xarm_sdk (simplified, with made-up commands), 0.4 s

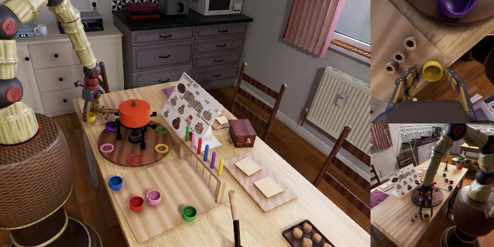R 440 156 47, -8 15 -99, -90 -43 1, 74. Base. Camera -231 -1028 927, 65 50 -57, 65 -75 7
arm.set_servo_cartesian([440.0, 155.8, 47.1, 179.6, 9.9, -64.7])
arm.set_gripper_position(477)
base.move(0.0, 0.0, 0.0)

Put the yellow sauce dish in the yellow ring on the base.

arm.set_servo_cartesian([439.6, 155.6, 44.8, 180.1, 9.9, -64.7])
arm.set_gripper_position(210)
